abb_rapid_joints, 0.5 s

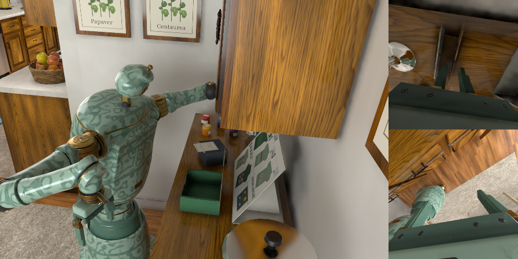R joints 104 95 -66 123 161 -144 87, 358 -445 131, 0 0 -100, 0 -100 0, 110. L joints 116 63 -101 71 132 -114 59, 565 501 58, -1 1 -100, 25 -97 -1, 26. Torso joints 242. Base. Camera 932 -955 859, -40 79 -47, 88 47 4
T_ROB_R: MoveAbsJ [103.9,95.1,-66.1,122.8,161.0,-143.9,87.2], vmax, fine, tool0;
T_ROB_R: g_MoveTo 110.0;
T_ROB_L: MoveAbsJ [116.3,63.5,-101.1,71.5,132.3,-113.5,59.1], vmax, fine, tool0;
T_ROB_L: g_MoveTo 26.0;
Set_torso [241.8];
Set_base [0.0,0.0,0.0];

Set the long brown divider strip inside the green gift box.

T_ROB_L: MoveAbsJ [113.1,63.9,-100.6,72.1,129.5,-109.4,57.3], vmax, fine, tool0;
